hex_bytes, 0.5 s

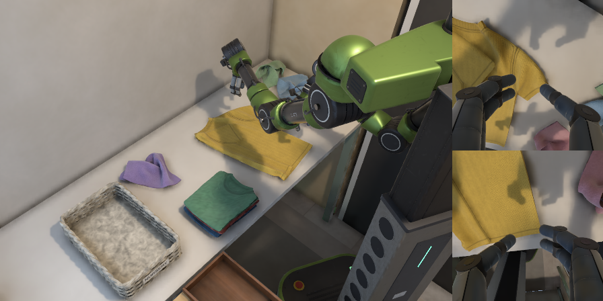R 305 1110 1226, 0 100 0, 71 0 70, 34, tips 0 -26 146, 12 25 147, -12 25 147. L 67 1099 1431, 0 100 0, 42 0 91, 35, tips 0 26 145, 12 -25 146, -12 -25 147. Base. Camera 2050, 1 72 70, 100 -1 0

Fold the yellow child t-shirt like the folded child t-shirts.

8007FD9ED800800800BAD8008008008008008008008008007FE8009F4800800800B98800800800800800800800800800800800800
